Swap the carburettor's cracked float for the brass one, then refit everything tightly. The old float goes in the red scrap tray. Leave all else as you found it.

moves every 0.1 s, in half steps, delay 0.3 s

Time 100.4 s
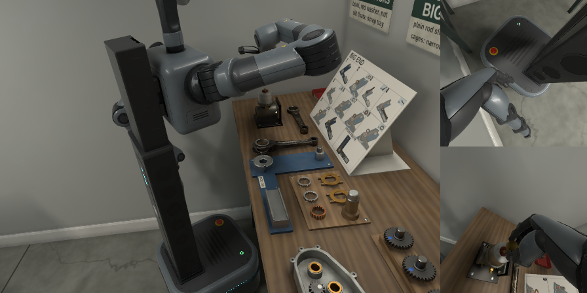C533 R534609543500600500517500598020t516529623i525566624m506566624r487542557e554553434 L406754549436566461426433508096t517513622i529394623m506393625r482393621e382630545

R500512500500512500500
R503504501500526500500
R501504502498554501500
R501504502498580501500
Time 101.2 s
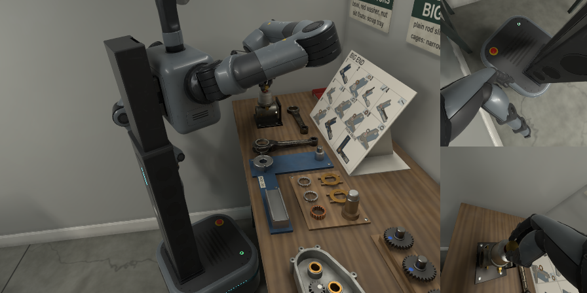C533 R534614544499600500560501580020t516528623i525565624m506566624r487542557e556550441 L406754549436566461426433508096t517513622i529394623m506393625r482393621e383630545

R503502501497614499500e487484625
R501504502497614499500e467466609
R502504499497614499500e446442594
R502502499497612499500e444446578
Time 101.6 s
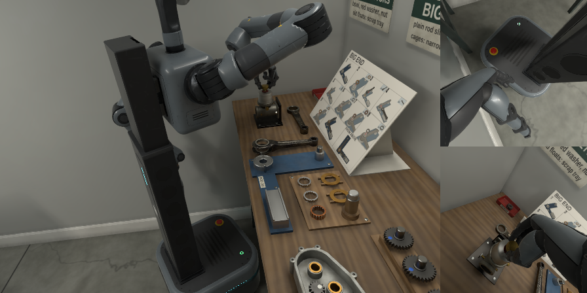C533 R534614544499600501599501511020t516528623i525565624m506566624r487542557e557544466 L406754549436566461426433508096t517513622i529394623m506393625r482393621e382630545

R502502499499612498500
R502504499499614498500
R502504499500614500500
R500504500500612500500
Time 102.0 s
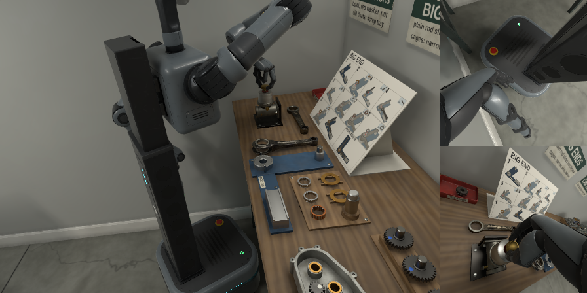C533 R534614544500600500575500434020t516529623i525565624m506566624r487542557e548535486 L406754549436566461426433508096t517513622i529394623m506393625r482393621e382630545

R500502500500612500500
R500504500501614502500t505524491r500501500
R500504500501614502500e524520463
R498504501501614502500
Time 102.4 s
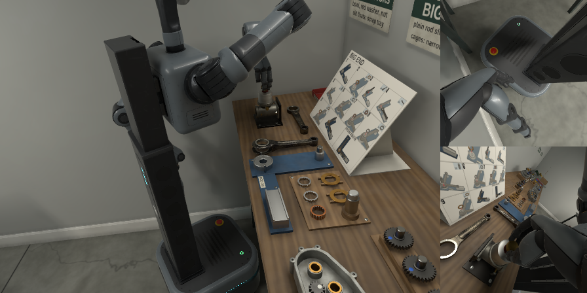C533 R535614544501600500502500400020t516529623i525566624m506566624r487542557e549540491 L406754549436566461426433508096t517513622i529394623m506393625r482393621e383630545

R498504501500612500500
R498502501500614500500
R498502501500614500500e513496411
R498502501503614501500
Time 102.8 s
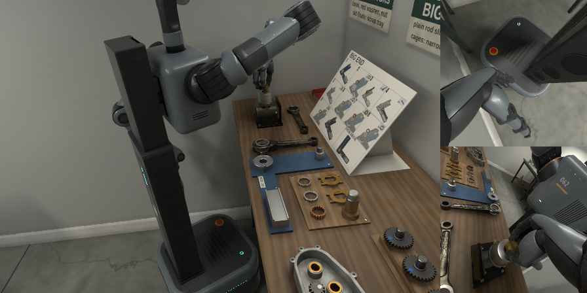C533 R535614544500600500427500431020t518529623i525566624m506565624r486543557e554545484 L406754549436566461426433508096t517513622i529394623m506393625r482393621e382630545

R496502501503614501500
R496502501502614499500e486480403
R497502503502612499500t501525492m500490497
R497502503502612499500
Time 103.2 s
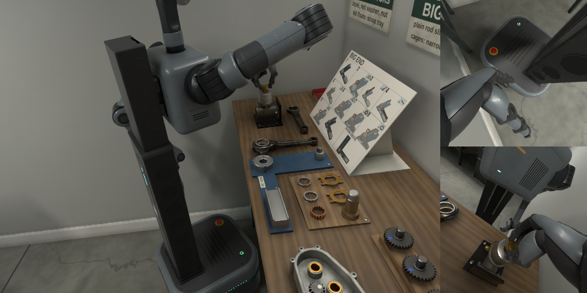C533 R535614544500600500400500508020t519528623i525566624m506565623r486543557e557545466 L406754549436566461426433508096t517513622i529394623m506393625r482393621e382630545

R497502503503584501500
R497502503503540501500
R500502504t504526491i499490497
hold
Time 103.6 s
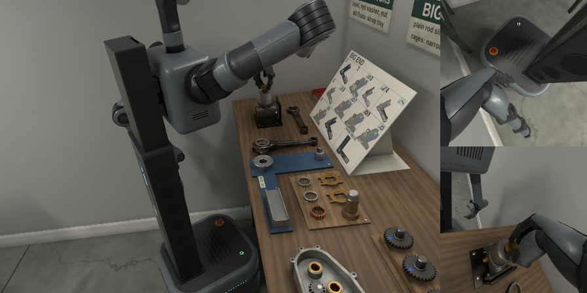C533 R534614544500600500437500577020t517528623i525565624m506565624r486543557e552539447 L406754549436566461426433508096t517513622i529394623m506393625r482393621e382630545

Rt504524492i499491498m500491497
R500500504500498500500t501512497i500496499m500496499
R500498504500494500500t499500500i500500499m500500499
R500498504500492500500t500499500i500501500m500501500
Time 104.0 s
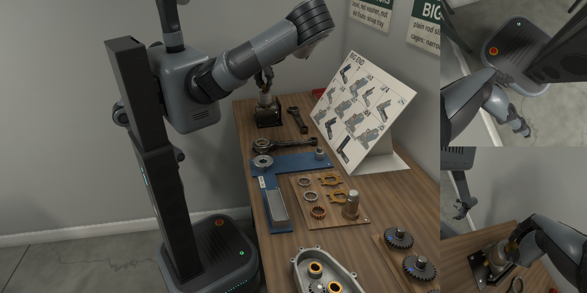C533 R534614544500600500444499583020t516527623i525564624m506565624r486543557e550538443 L406754549436566461426433508096t517513622i529394623m506393625r482393621e382630545

R499498503500492500500t500499500i500502500m500502500
R501498502500486500500t500499499i500502500m500503500
R501500502500476500500t499498499i500503500m500504500
R501502502500450500500t500495499i501506500m500506500r500498504
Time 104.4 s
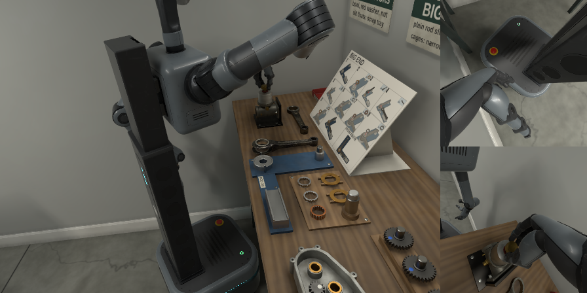C533 R534614544499600500441500581024t517524624i525566624m506566624r486543557e551538444 L406754549436566461426433508096t517513622i529394623m506393625r482393621e382630545

R503500501500416500500t500495500r500498506e524520561
R503500501500396500500t500497501i500504501r500498507
R501500502501388502500t500500501i500502501m500502501r500499505
R500500500500388500500r500499504
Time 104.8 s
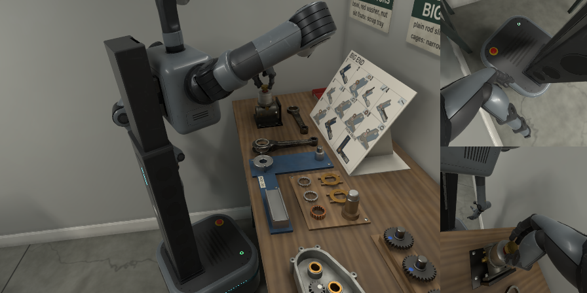C533 R534614544500600500421500561033t516521623i526570624m506571624r487542559e553541448 L406754549436566461426433508096t517513622i529394623m506393625r482393621e382630545

R500500500500390500500e498508600
R500500500500390500500
R501500502499390498500
R501500502499390498500
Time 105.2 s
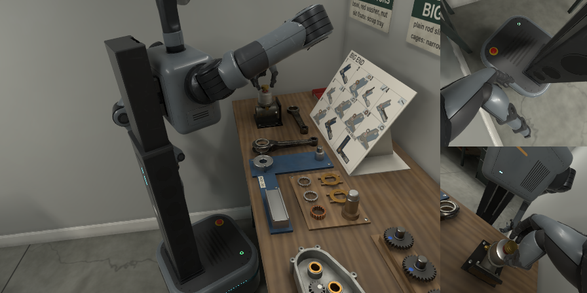C533 R535614544500600501401500484037t516520624i526573625m506574625r487540565e557545466 L406754549436566461426433508096t517513622i529394623m506393625r482393621e382630545

R500498500499390498500r500500501e475486561
R500498500499388498500e470474550
R499500498499388498500e461454537
R499500498499390498500e451436523
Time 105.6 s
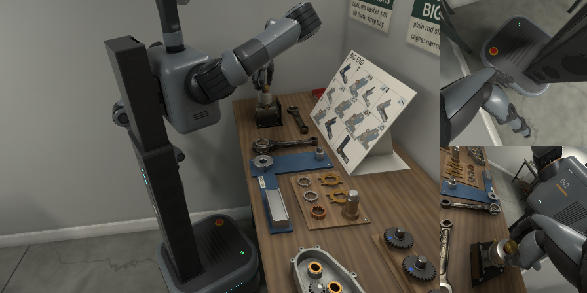C533 R535614544499600501444500417037t516520624i526573625m506574625r487540566e555546483 L406754549436566461426433508096t517513622i529394623m506393625r482393621e382630545

R499498498499390498500e458440508
R499498498499390498500
R501498497500390500500
R502498499501390502500e496472457
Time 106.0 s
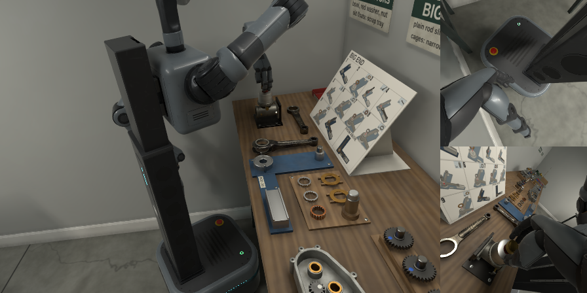C533 R534614544499600500523501403037t516520624i526573625m506574625r487540567e547537491 L406754549436566461426433508096t517513622i529394623m506393625r482393621e382630545

R500500500500390500500
R497500499500390500500
R497498499500392500500
R501500497500390500500
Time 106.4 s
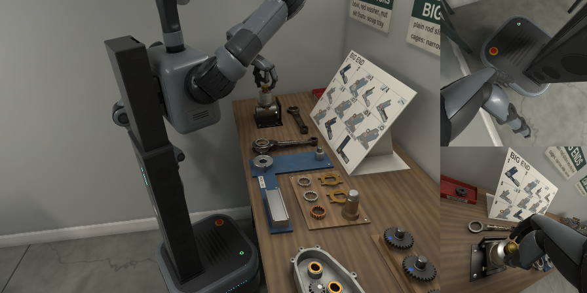C533 R534614544499600500587501451037t516520624i526573625m506574625r487540567e544529486 L406754549436566461426433508096t517513622i529394623m506393625r482393621e382630545

R501500497501390502500
R500500496499392503500
R499500496500394500500
R499500498501402502500
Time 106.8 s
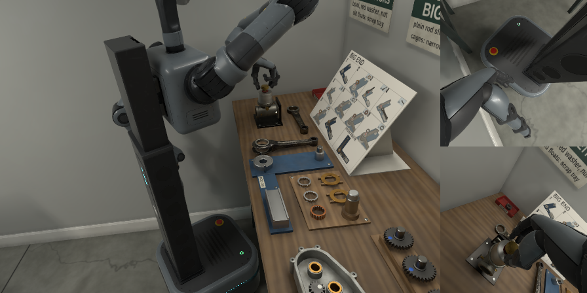C533 R534614544500600500595500530037t516520624i526573625m506574625r487540567e548529468 L406754549436566461426433508096t517513622i529394623m506393625r482393621e382630545

R500500500501412502500
R503500501501420502500
R504500500501446502500
R504500500501476504500e499510487
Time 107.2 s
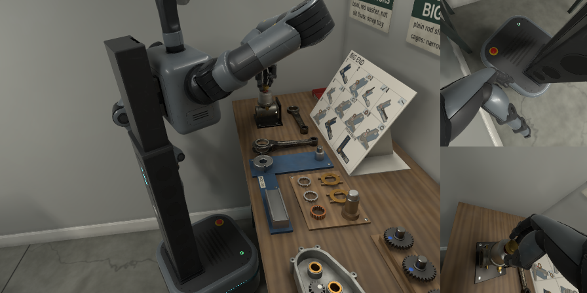C533 R534614543500600500548500588037t516520624i526573625m506574625r487540567e550538444 L406754549436566461426433508096t517513622i529394623m506393625r482393621e382630545

R501500502
hold
hold
hold
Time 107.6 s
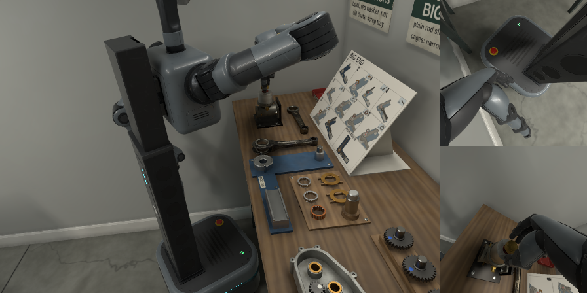C533 R535614543500600500517500599037t516520624i526573625m506574625r487540567e551544436 L406754549436566461426433508096t517513622i529394623m506393625r482393621e382630545

Rt500505500i500495500m500495500
Rt500506500i499494500m500494500
Rt500506500m500494500
Rt500505500i499494500m500494500
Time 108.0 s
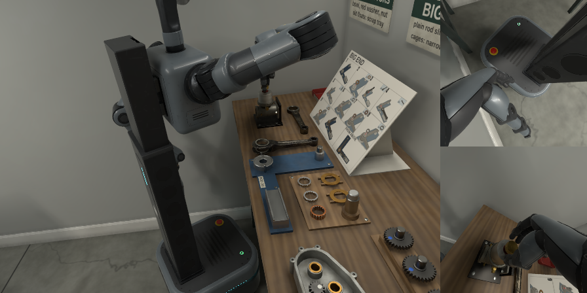C533 R534614543500600500517500599037t517520624i526573625m506574625r487540567e551544436 L406754549436566461426433508096t517513622i529394623m506393625r482393621e382630545

Rt500505500m500495500
Rt501507498i500496499m500497498r500500499
Rt502517495i499492497m500493496r500500497
Rt503523492i499489496m500490495
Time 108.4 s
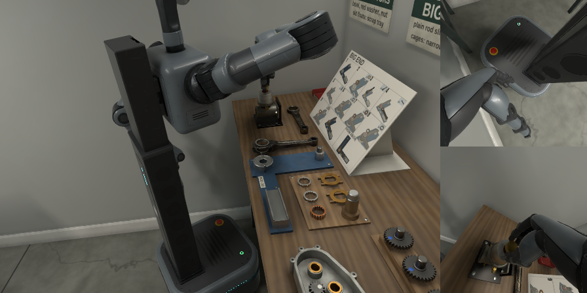C533 R534614544500600500517500598025t516526624i525567625m506567625r487540567e551544436 L406754549436566461426433508096t517513622i529394623m506393625r482393621e382630545

R500500500500508500500t503524492i499488496r500500497
R500498500499528498500i499488496m500489496r500500497
R500498500497552499500r500500497
R501500502500574500500i499487496r500500497
R501498502499586498500r500500497
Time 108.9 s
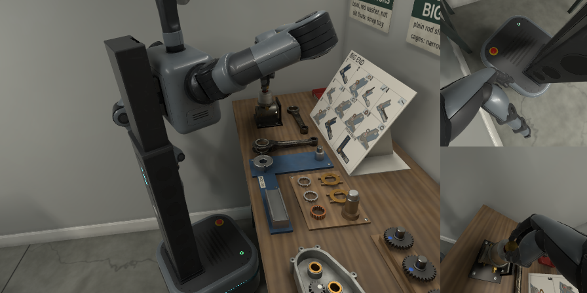C533 R534614543499600500519500598021t517528623i525566624m506566624r487540564e551543437 L406754549436566461426433508096t517513622i529394623m506393625r482393621e382630545

R501498502499598498500t502523492e495452597
R503500501499606498500r500501497
R503498501501610497500e484466620
R503498501499612498500
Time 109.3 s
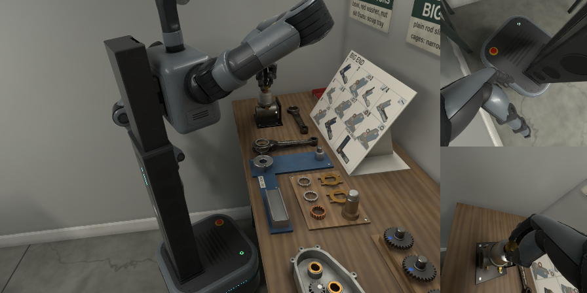C533 R534614544499600500563501577021t517528623i525566624m506566624r487540560e550536446 L406754549436566461426433508096t517513622i529394623m506393625r482393621e382630545

R503500501499612498500r500501499e479490607
R503500501500610500500
R502500499500610500500
R502500499500610500500e494520560
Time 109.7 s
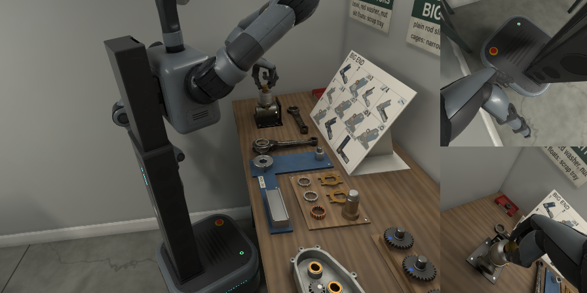C533 R534614544500600500600500509021t516528623i525566624m506565624r487541557e548529471 L406754549436566461426433508096t517513622i529394623m506393625r482393621e382630545

R502500499500610500500
R502500499500610500500
R502500499500610500500
R502500499500610500500e514524503
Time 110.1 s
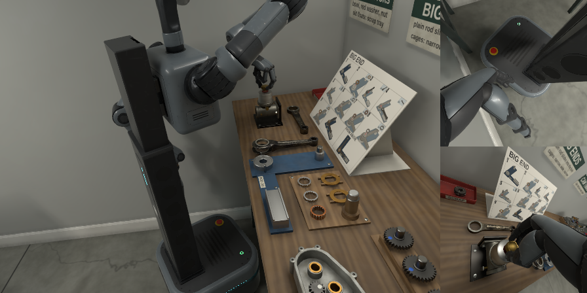C533 R534614544500600500574500433021t516528623i525566624m506566624r487542557e545531488 L406754549436566461426433508096t517513622i529394623m506393625r482393621e382630545

R500500500500608500500
R500500500499608498500
R500500500502608499500
R500500500502610499500e524508446
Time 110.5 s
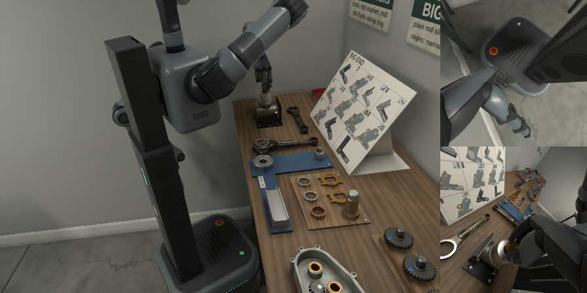C533 R535614544500600500501500400021t516528623i525566624m506566624r487542557e547538492 L406754549436566461426433508096t517513622i529394623m506393625r482393621e382630545

R498500501500608500500
R498500501500610500500
R498500501502608499500
R498500501502608499500e501486409
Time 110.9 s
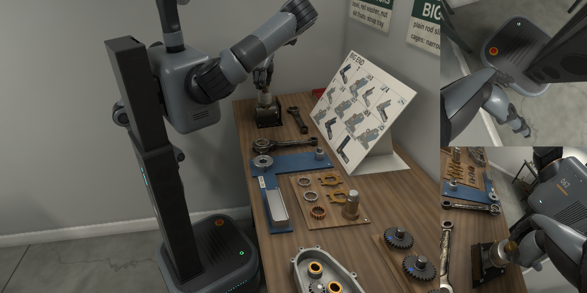C533 R535614544500600500428500430021t516528623i525566624m506566624r487542557e552541483 L406754549436566461426433508096t517513622i529394623m506393625r482393621e382630545

R499500503500610500500
R497500503500608500500
R497500503499610498500
R497500503501606497500e463466427
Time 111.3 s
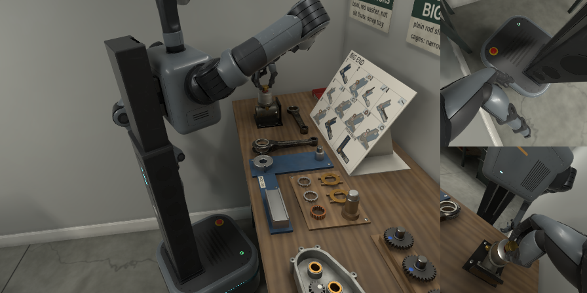C533 R535614544500600500400500505021t516528623i525566624m506566624r487542557e555540465 L406754549436566461426433508096t517513622i529394623m506393625r482393621e382630545

R497500503502574499500t504524492r500501500
hold
R500500504500504500500
hold
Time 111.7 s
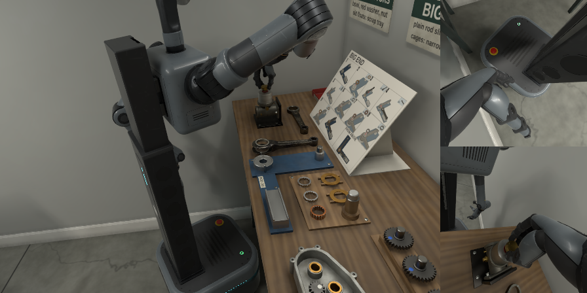C533 R535614544500600499434500575021t516528623i525566624m506565624r487542557e549534448 L406754549436566461426433508096t517513622i529394623m506393625r482393621e382630545

Rt502521493i499490497m500492497
R499498503500496500500t500509498i500496499m500497499
R500498500500494500500t499500500i500501500m500501500
R500498500500492500500t500499500
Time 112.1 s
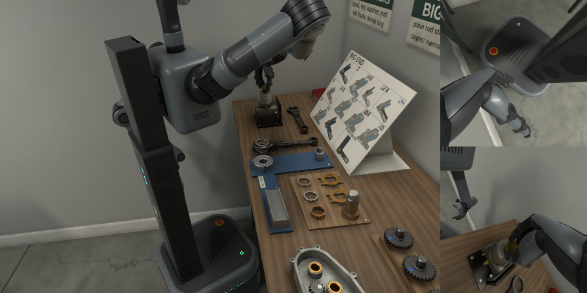C533 R535614544500600500445500583021t517527623i525565624m506564624r486543557e548533445 L406754549436566461426433508096t517513622i529394623m506393625r482393621e382630545

R500498500500490500500t500499500i500502500m500502500
R500498500500482500500t500498500i500502500m500502500
R500500500500472500500t500496500i500504500m500505500
R500502500500442500500t500494500i500505500m500506500r500499504
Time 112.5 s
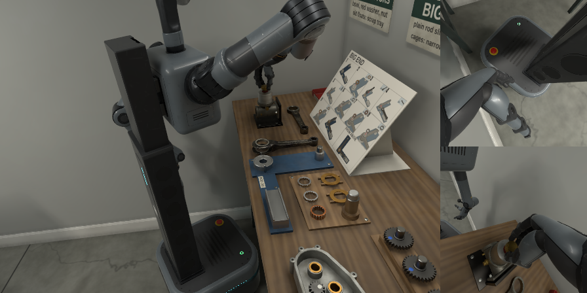C533 R535614544499600500442499582024t517525624i525567624m506566624r486543557e548533445 L406754549436566461426433508096t517513622i529394623m506393625r482393621e382630545

R503502501500410500500t500496500r500499505
R503502503500394500500i500503500m500503500r500499505e526520589
R501500504498390501500r500499505
R499500503498390501500r500499505
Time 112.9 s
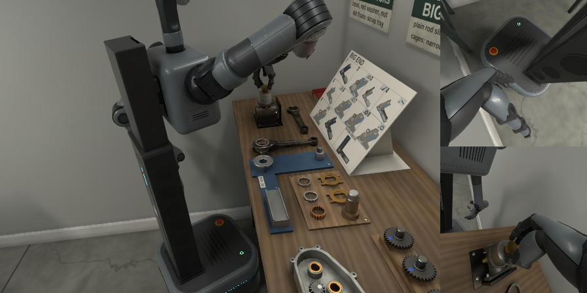C533 R534614544500600500424500565032t517522624i526571624m506571624r487542557e551536449 L406754549436566461426433508096t517513622i529394623m506393625r482393621e382630545

R500500500500388500500
R502500499500390500500e487504589
R500500500497390499500
R498500501499390498500
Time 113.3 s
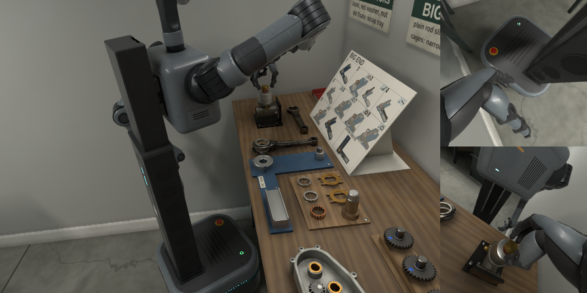C533 R535614544500600500400500490037t517520624i526573624m506573624r487541564e555541469 L406754549436566461426433508096t517513622i529394623m506393625r482393621e383630545

R498500501499390498500e472488556
R500500500499390498500
R500500500499390498500
R500498500500388500500e478472515
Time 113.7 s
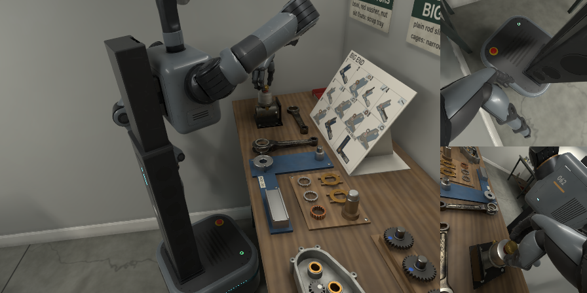C533 R535614544499600501439500421037t517520624i526573624m506573624r487541566e552541485 L406754549436566461426433508096t517513622i529394623m506393625r482393621e382630545

R500498500500388500500
R500500500499390498500
R499500498500390500500e491470471
R499498498500390500500
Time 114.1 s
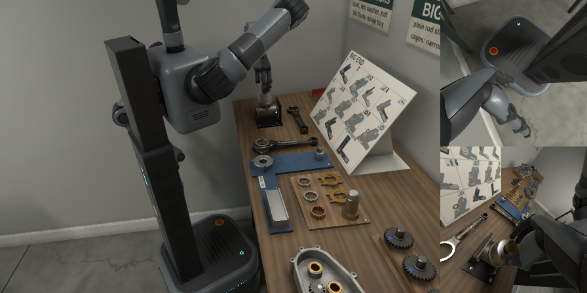C533 R534614544499600500517501401037t517520624i526574624m506573624r487541566e547537491 L406754549436566461426433508096t517513622i529394623m506393625r482393621e382630545

R499498498500390500500
R499500498500390500500
R499500498501392502500e514492409
R499500498501390502500
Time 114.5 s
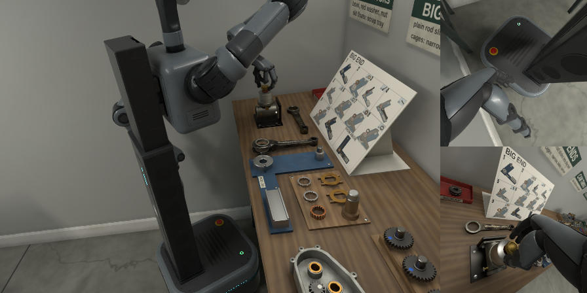C533 R534614544500600500584500445037t517520624i526574624m506573624r487541566e546531485 L406754549436566461426433508096t517513622i529394623m506393625r482393621e382630545

R499498498500390500500
R499500498500392500500
R501500497501394502500e504544385
R501500497499404503500
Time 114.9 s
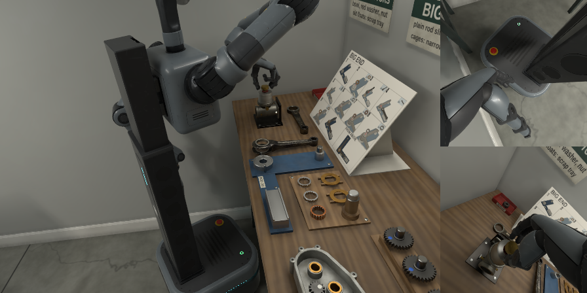C533 R534614544500600500597500524037t517520624i526574624m506573624r487541566e549530467 L406754549436566461426433508096t517513622i529394623m506393625r482393621e382630545

R500500500501416502500
R501502502501424504500
R504500500501452504500
R504500500501482502500
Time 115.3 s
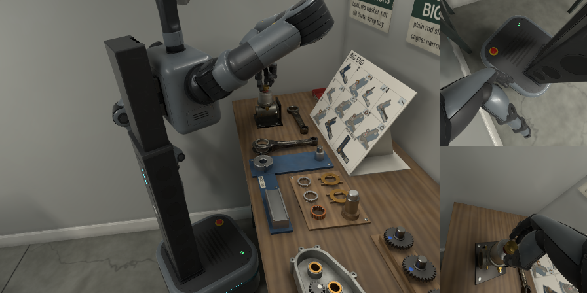C533 R534614543501600499552500585037t517520624i526574624m506573624r487541566e550538443 L406754549436566461426433508096t517513622i529394623m506393625r482393621e382630545

hold
hold
Rt500503500i500498500m500498500
Rt500508500i499493500m500493500
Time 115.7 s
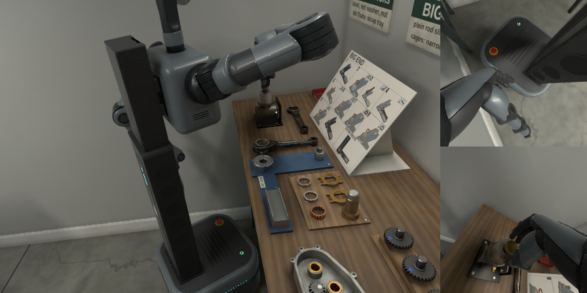C533 R535614543501600500518500598037t517520624i526574624m506573624r487541566e551544436 L406754549436566461426433508096t517513622i529394623m506393625r482393621e382630545

R500500500t500503500i500497500m500498500
Rt500510498i500496499m500496499r500500499
Rt500503500i500497500m500497500r500500501
Rt500499500i500496500m500496500
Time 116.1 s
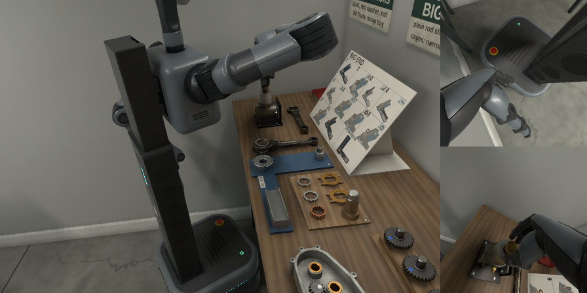C533 R535614544500600500518500598032t517522624i526571625m506571624r487541566e551544436 L406754549436566461426433508096t517513622i529394623m506393625r482393621e382630545

Rm500499501
Rt501507498i500499499m500498499r500500499
Rt501518495i500494498m500493497r500500497
Rt502523493i499492497m500491496
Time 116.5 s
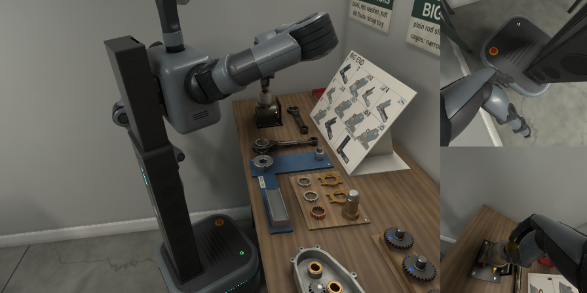C533 R534614544500600500518500598025t517526624i525567624m506567624r487540567e551544436 L406754549436566461426433508096t517513622i529394623m506393625r482393621e382630545

R500500500500502500500t502520494i499491498r500500497
R501500502500520500500t502520494i499490497m500491496r500500497
R499500503500544500500m500490497r500500497e494468524
R501500502500568500500t502521494r500500497
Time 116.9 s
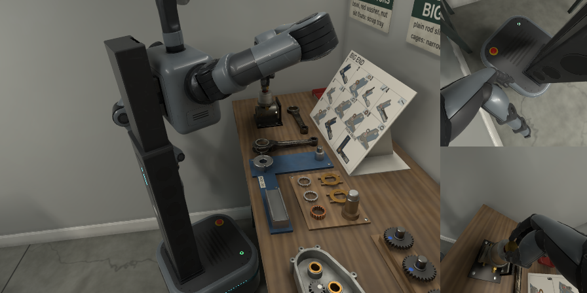C533 R534614543500600500518500598022t517528623i525566624m506566624r487541565e551544436 L406754549436566461426433508096t517513622i529394623m506393625r482393621e382630545

R501500502500584500500t503522493r500500497
R501500502499596498500t503523492i499489497m500489496e495450592
R501500502499604498500r500501497
R501500502499608498500e486462624
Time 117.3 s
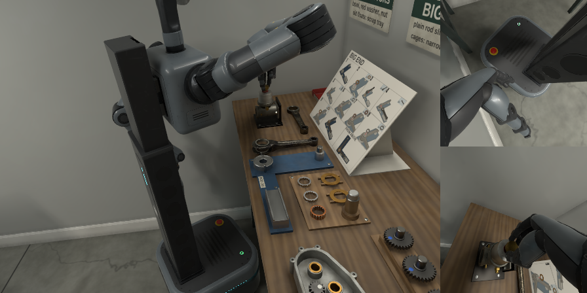C533 R534614544500600500546500589021t516528623i525566624m506566624r487541561e550539441 L406754549436566461426433508096t517513622i529394623m506393625r482393621e382630545

R503500501500610500500
R503500501500610500500r500501499
R503500501500612500500e480500598
R503500501499610498500
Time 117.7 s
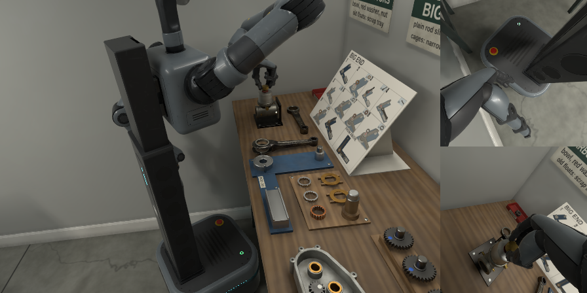C533 R534614544500600500594500534021t516528623i525566624m506566624r487541558e549530463 L406754549436566461426433508096t517513622i529394623m506393625r482393621e382630545

R502500499500610500500
R502500499500610500500
R502500499500612500500e503528535
R500500500500610500500
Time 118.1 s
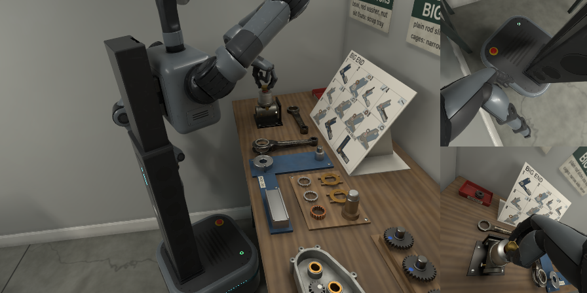C533 R534614544500600500589500455021t516528623i525565624m506566624r486542557e545530484 L406754549436566461426433508096t517513622i529394623m506393625r482393621e382630545

R500500500500608500500
R500500500501608502500t505523493e520524490
R500500500502610499500
R499500498502610499500
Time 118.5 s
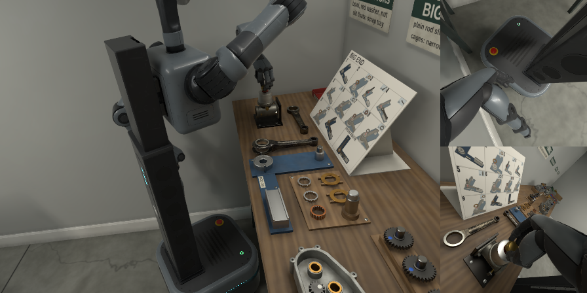C533 R534614544500600500528500404021t516529623i525566624m506566624r486542557e546536492 L406754549436566461426433508096t517513622i529394623m506393625r482393621e382630545

R499500498500610500500
R500500500500608500500e521504438
R498500501500608500500
R497500499500608500500
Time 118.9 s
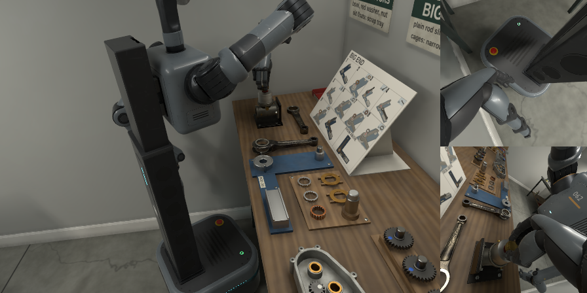C533 R535614544500600500449500414021t518529623i525566624m506566624r486542557e551541487 L406754549436566461426433508096t517513622i529394623m506393625r482393621e382630545

R497500499500610500500e505488408
R497500499500610500500
R496500500501608497500
R496500501501608497500
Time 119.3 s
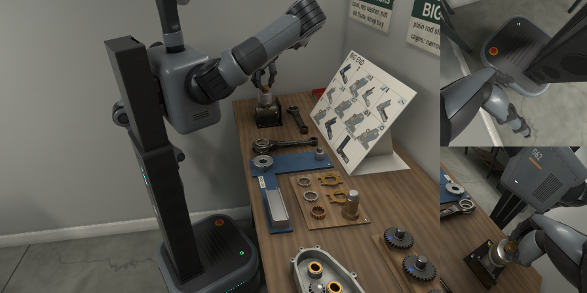C533 R535614544500600500402500478021t518529623i525566624m506566624r486542557e555541472 L406754549436566461426433508096t517513622i529394623m506393625r482393621e382630545

R496500501500608500500e465468421
R496500501501586502500t502523492m500490496
R496500501502542499500
hold
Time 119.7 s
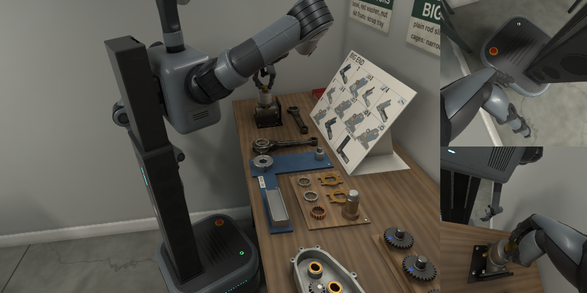C533 R535614544500600500417501556021t518528623i525566624m506565624r486542557e552537452 L406754549436566461426433508096t517513622i529394623m506393625r482393621e382630545

R499500503
hold
Rt502512497i500495499m500495498
R499500503500494500500t500499500i500499500m500499500
